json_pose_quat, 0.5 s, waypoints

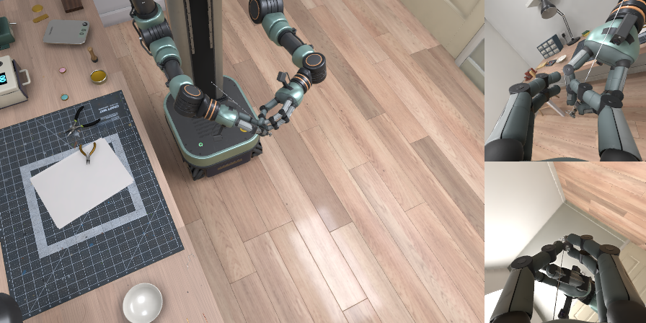R 521 -29 114, 57 75 -34, -69 21 -69, 5, tips 0 -11 144, 12 11 146, -12 10 145. L 522 -26 157, 41 -90 -14, -79 -27 -55, 13, tips 0 16 146, 12 -15 147, -12 -15 147. Camera 995 -355 1027, -40 22 -89, 42 91 4
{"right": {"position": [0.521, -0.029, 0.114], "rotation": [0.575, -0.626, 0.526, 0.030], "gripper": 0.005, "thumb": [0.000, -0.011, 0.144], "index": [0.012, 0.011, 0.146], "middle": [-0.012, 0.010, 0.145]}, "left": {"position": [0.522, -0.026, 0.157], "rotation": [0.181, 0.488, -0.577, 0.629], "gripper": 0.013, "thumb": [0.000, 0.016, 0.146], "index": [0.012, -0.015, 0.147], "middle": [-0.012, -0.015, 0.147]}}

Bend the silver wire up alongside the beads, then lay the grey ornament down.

{"right": {"position": [0.514, -0.087, 0.111], "rotation": [0.491, -0.694, 0.525, -0.038], "gripper": 0.000, "thumb": [0.000, 0.006, 0.137], "index": [0.012, -0.004, 0.139], "middle": [-0.012, -0.003, 0.139]}, "left": {"position": [0.495, 0.046, 0.176], "thumb": [0.000, 0.016, 0.145], "index": [0.012, -0.014, 0.146], "middle": [-0.012, -0.014, 0.146]}}
